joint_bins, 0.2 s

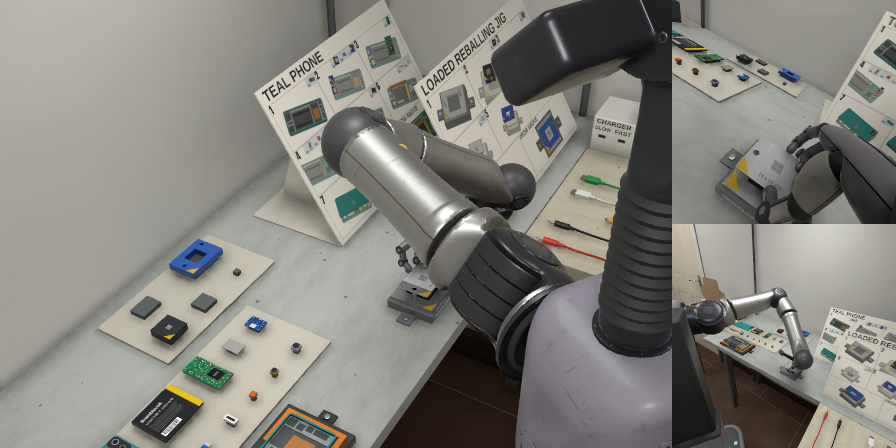R joints 126 71 -93 111 -74 99 57, 1 -479 39, 36 25 -90, 58 -82 0, 30, tips 13 11 91, 13 68 92, 6 37 53, -9 36 47. Torso joints 790. Base. Camera 454 375 900, -27 -74 -61, -92 38 -6

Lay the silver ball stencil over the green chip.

128 130 129 127 128 127 127 45 128 128 128 128 128 128 128 128 128 128 128 128 128 128 128 128
